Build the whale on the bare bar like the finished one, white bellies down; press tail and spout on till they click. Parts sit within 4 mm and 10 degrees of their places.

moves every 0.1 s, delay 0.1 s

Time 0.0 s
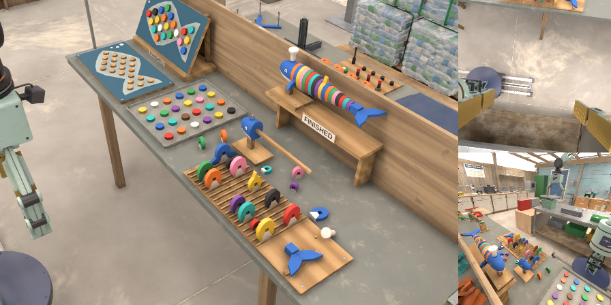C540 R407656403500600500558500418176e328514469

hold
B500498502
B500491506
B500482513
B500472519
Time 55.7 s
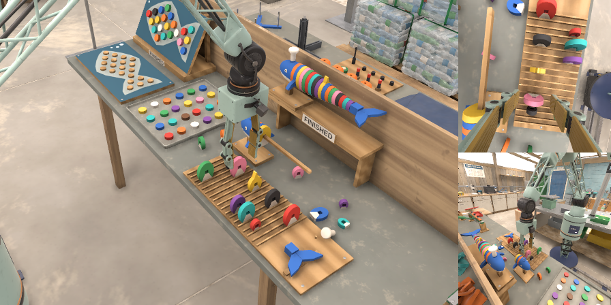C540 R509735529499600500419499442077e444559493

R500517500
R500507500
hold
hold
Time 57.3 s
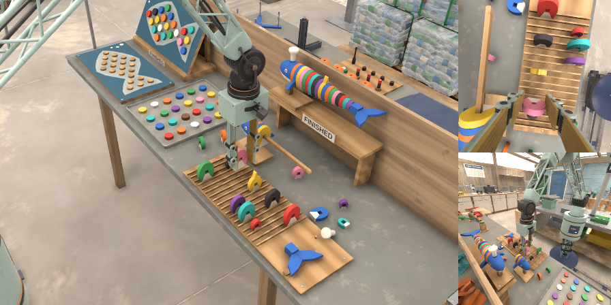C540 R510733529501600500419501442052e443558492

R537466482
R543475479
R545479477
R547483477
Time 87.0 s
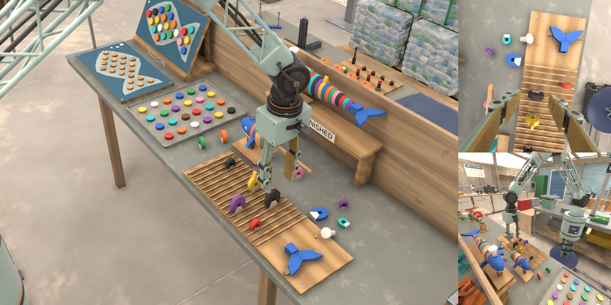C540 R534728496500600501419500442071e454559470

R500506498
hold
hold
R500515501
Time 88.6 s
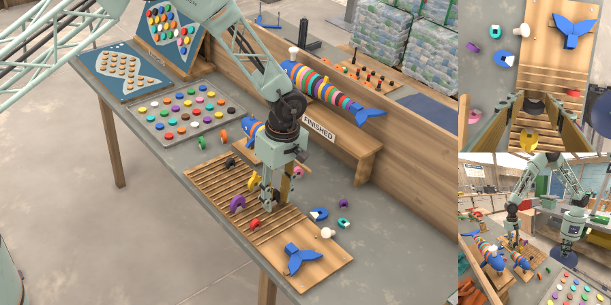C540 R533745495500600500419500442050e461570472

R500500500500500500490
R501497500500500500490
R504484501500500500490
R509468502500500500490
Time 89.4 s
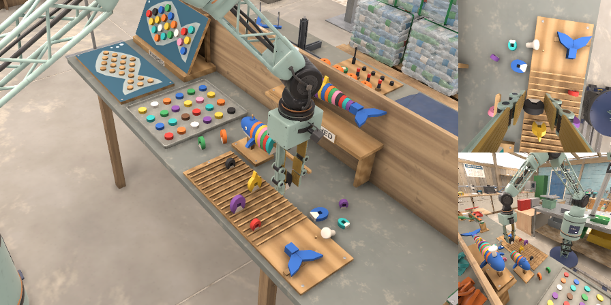C540 R543728497499600500419499442047e458565471

R548484511
R546503510
R533521507
R517529503
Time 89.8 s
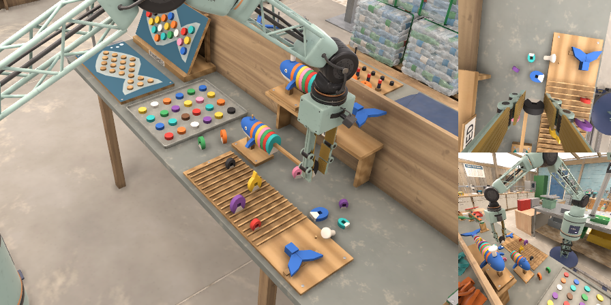C540 R562723502498600499419498442047e465576472

R505522500
R500510499
hold
R500500500
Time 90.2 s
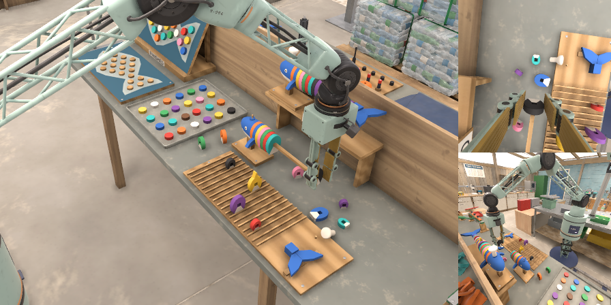C540 R564730502500600500419500442047e469582473

hold
hold
R495501506
R491501512500501501500
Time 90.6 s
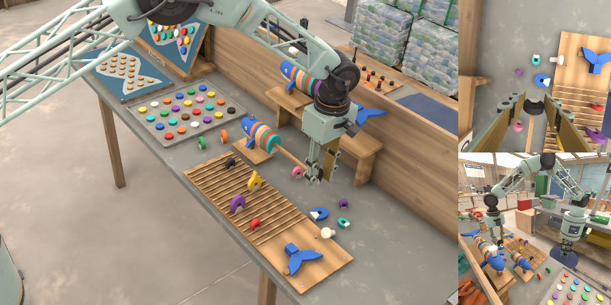C540 R564730502500600500419500442047e469582473

R489500516
R488500517499500501500
R484500522
R481501526
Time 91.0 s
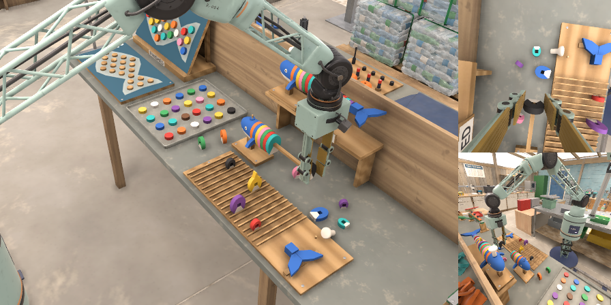C540 R559730509499600499418499442047e467581476

R478500530
R477500533
R476500534
R476500534
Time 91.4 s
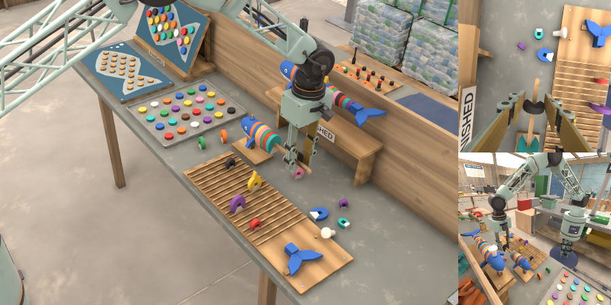C540 R550730521499600499418499442048e462578484

R476500533
R477500532
R481500527
R486500520
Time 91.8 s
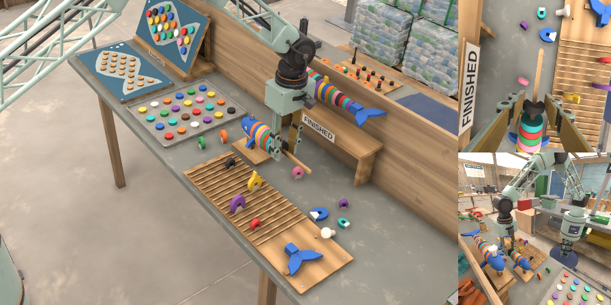C540 R541730535499600499418499442048e457575492

R493500510
hold
R499500501
hold
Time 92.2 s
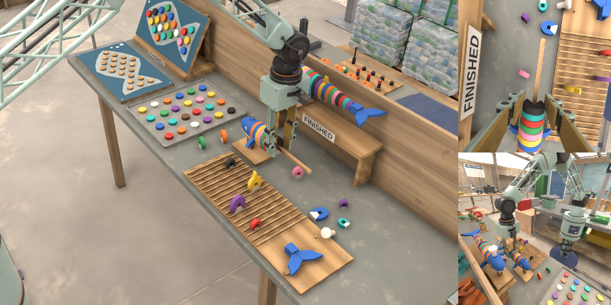C540 R538730538499600499418499442049e455575495

R499500501501500500520
R499499501
hold
R500498500
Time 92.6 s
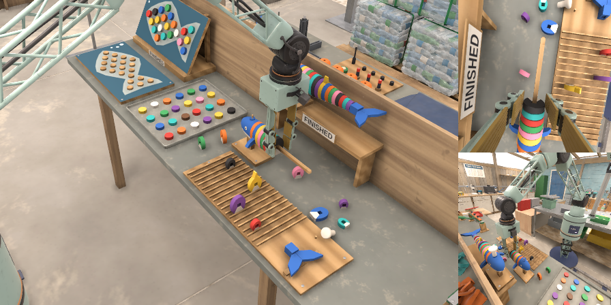C540 R538730539499600499419499442059e455575495

R500496499
R499484498
R497471494
R490462483
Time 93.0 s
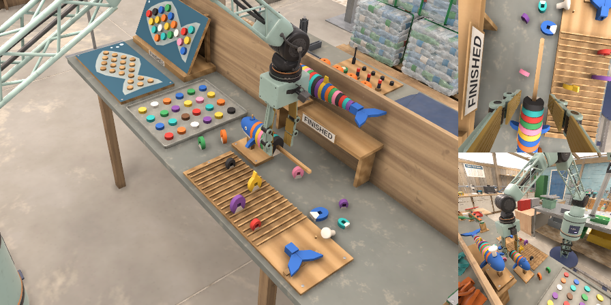C540 R537726538499600500419499442069e454573495

R483465471
R476479460
R472494454
R470507452
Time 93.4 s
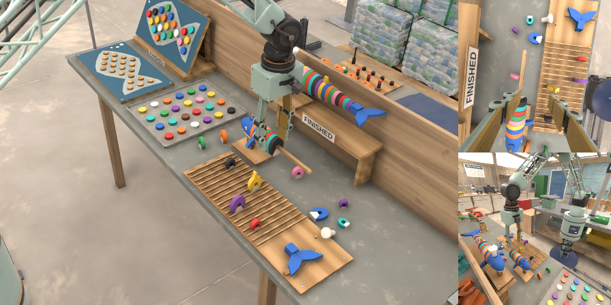C540 R530714525500600500419501442069e447558486

R470510452
R471513452
R471515453499499501500
R472520455
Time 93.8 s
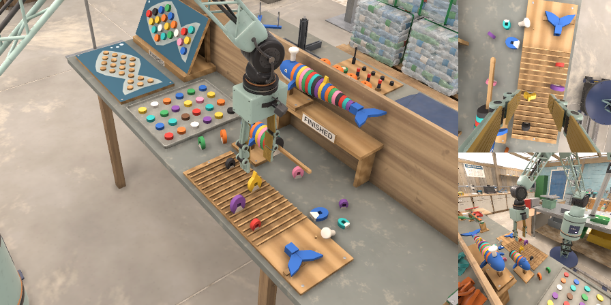C540 R518719506500600501419501442069e442549476

R474525459
R482530470
R490529483
R496519493
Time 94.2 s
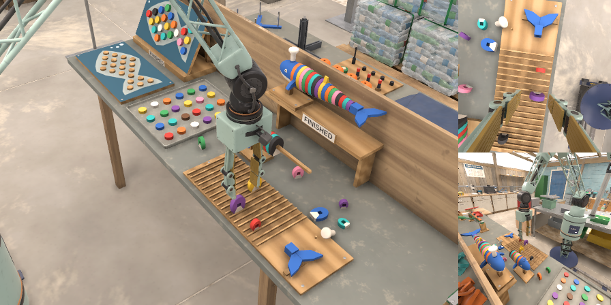C540 R509729491501600501419501441069e443547469

hold
hold
hold
R500515500
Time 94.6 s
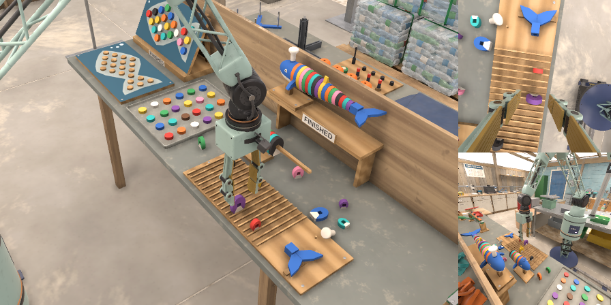C540 R508732490500600500419500441069e446550469

R499528500
R500536500
R500529500
R499516500
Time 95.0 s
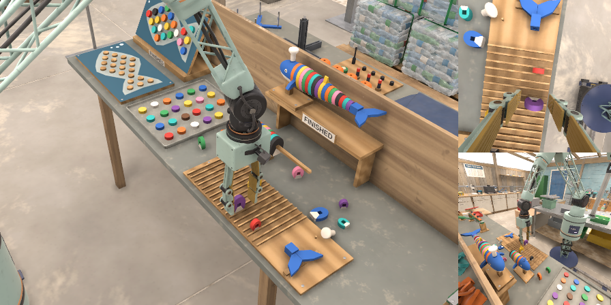C540 R508743490499600500419499441069e451556471

hold
hold
R500500500
hold
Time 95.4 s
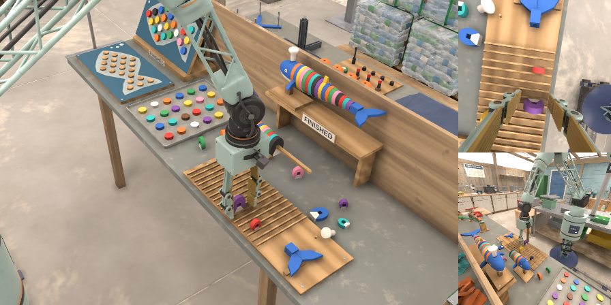C540 R508746490500600500419500441069e453558471

hold
R500500500500500500460
R500500500500500500460
R500500500500500500460
R500500500500500500460
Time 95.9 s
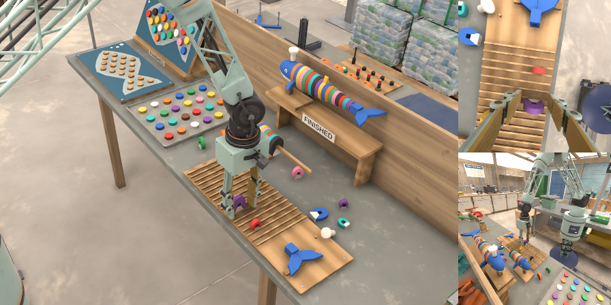C540 R508746490500600500419500441061e453559471

R500500500500500500460
R500500500500500500490
R500500500500500500490
R500500500500500500490
